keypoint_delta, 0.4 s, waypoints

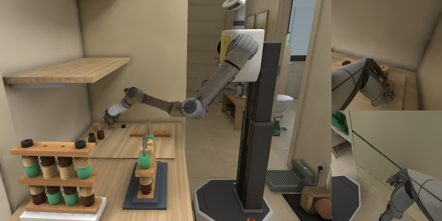R 249 558 1604, 38 93 0, -93 38 0, 104, tips 9 -10 133, 25 112 135, 7 113 135, -11 113 131. L -330 467 1240, -30 84 45, 80 -3 59, 19, tips 15 -26 134, 16 -75 135, 7 -48 68, -11 -46 61. Base. Camera 1400, 0 31 95, 100 1 0

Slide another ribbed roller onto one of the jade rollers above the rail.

R500500500500500500500500500i500500500m500500500r500500500 L515433481483500490508499506t502473492i504526492m500500499r500500500 B500500500
